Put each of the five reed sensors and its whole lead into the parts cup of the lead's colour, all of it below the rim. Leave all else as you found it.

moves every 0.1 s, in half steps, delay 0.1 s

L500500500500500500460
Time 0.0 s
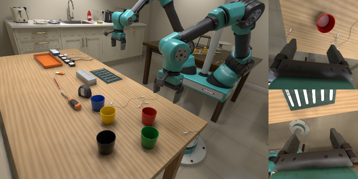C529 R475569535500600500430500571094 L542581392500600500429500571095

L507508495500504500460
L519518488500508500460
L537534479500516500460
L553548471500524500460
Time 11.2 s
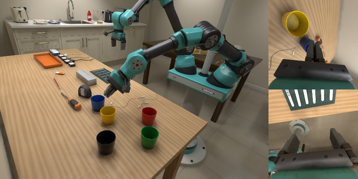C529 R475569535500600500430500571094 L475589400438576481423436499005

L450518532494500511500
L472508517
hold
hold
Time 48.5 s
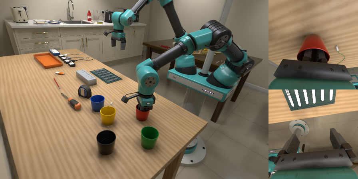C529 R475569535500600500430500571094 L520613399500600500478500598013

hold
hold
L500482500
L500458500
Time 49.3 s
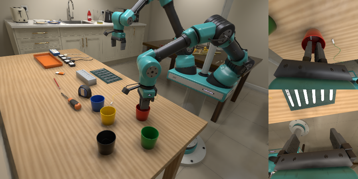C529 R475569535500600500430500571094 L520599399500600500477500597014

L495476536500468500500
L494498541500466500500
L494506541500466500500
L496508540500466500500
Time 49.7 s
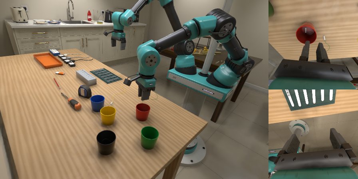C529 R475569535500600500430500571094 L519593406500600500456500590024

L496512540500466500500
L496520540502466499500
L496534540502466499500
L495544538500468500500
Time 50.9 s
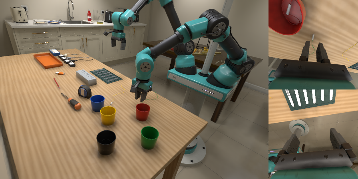C529 R475569535500600500430500571094 L518606422501600500420500560024

L503542497
L503544497501502502500
L502540499
L500528500
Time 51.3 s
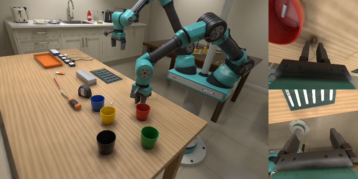C529 R475569535500600500430500571094 L518614421500600500421500561024

L500514500
L500506500
hold
L500502500500500500476
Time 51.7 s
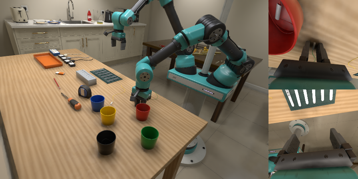C529 R475569535500600500430500571094 L518618421500600500421500561024

hold
hold
hold
hold
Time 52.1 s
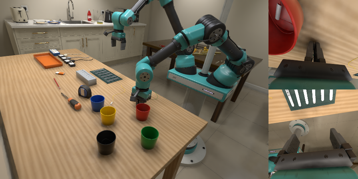C529 R475569535500600500430500571094 L518618421500600500421500561006

hold
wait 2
L498474501
L498442501
L500408500500494504500
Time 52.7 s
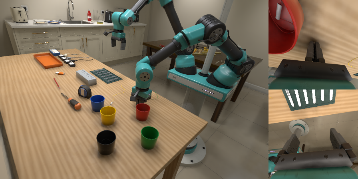C529 R475569535500600500430500571094 L518616421500600500421500561005

L504394499500488511500
L506386498502482516500
L506390498503478520500
L506386500503474525500
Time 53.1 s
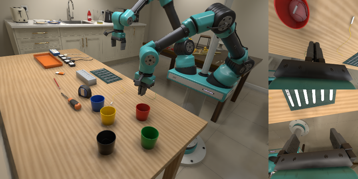C529 R475569535500600500430500571094 L519594421492600500416494555005

L506388500505474524500
L510392503507476523500
L511406506507476525500
L514428508507476525500
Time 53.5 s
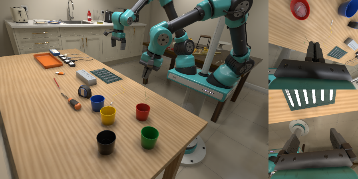C529 R475569535500600500430500571094 L520570421474597500410476537005

L513448506509476524500
L510454494511476524500
L507450480511476524500
L507428467512478525500
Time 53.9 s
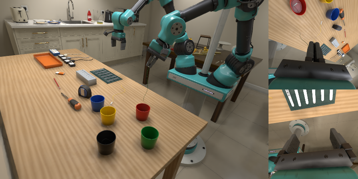C529 R475569535500600500430500571094 L523557422457590500411458518005

L506410455514478525500
L506426444516478524500
L505456434515480522500
L506478421512484519500
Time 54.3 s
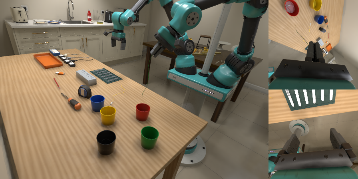C529 R475569535500600500430500571094 L524541413441581500419441498005

L505494412508490514500
L503500409505494509500
L502500409
L502500409
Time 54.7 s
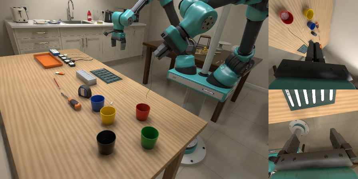C529 R475569535500600500430500571094 L526538394433574500427433487005

L503502407
L502500409
L502500411
L501500418
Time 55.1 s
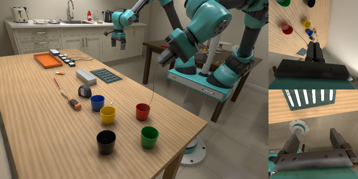C529 R475569535500600500430500571094 L526538375433574501427433487005

L501502429
L501502442
L501500452
L501500463
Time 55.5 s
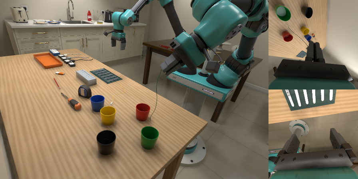C529 R475569535500600500430500571094 L526538359432574501427433487005

L501500474
L499500487
hold
hold
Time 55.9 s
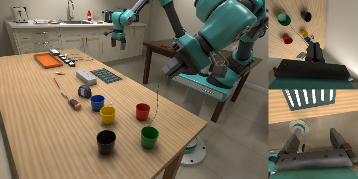C529 R475569535500600500430500571094 L526538353432574500427433487005

hold
hold
hold
hold
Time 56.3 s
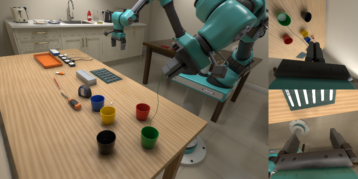C529 R475569535500600500430500571094 L526538353432574500427433487005

hold
hold
hold
hold
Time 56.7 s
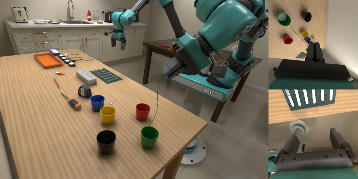C529 R475569535500600500430500571094 L526538353432574500427433487005

hold
hold
hold
hold
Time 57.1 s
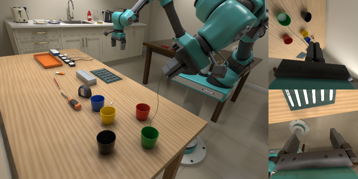C529 R475569535500600500430500571094 L526538353432574500427433487005

hold
hold
hold
L500538489498500488500
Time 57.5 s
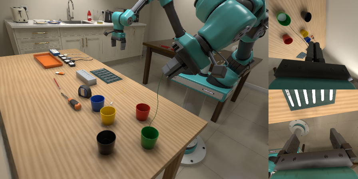C529 R475569535500600500430500571094 L526538353432574500427433487005

L500578483498500477500
L503600492498498473500
L511596506496498472500
L503598514496498472500
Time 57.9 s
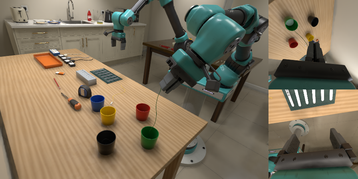C529 R475569535500600500430500571094 L527551351443582499419443487005

L490594512496498474500
L469584497494498479500
L455572477489498487500
L457562461481496501500
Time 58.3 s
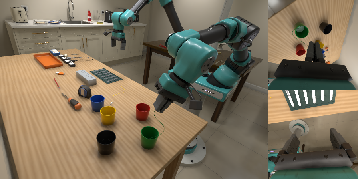C529 R475569535500600500430500571094 L524571352459591496409459488005

L471554451476496509500
L499540453481496507500
L524532461491498499500
L548520479504500488500
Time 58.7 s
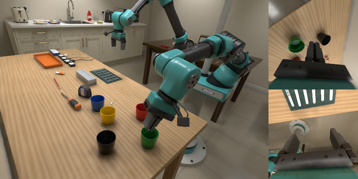C529 R475569535500600500430500571094 L519583343458589482410456491005

L562516500515502477500
L569512518518502474500
L565514531519500476500
L541512544512500482500
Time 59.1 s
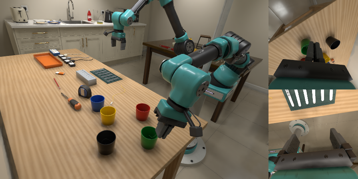C529 R475569535500600500430500571094 L531587342471595489405470489005

L510518554505500490500
L473520551500500494500
L451520540500500494500
L461514526
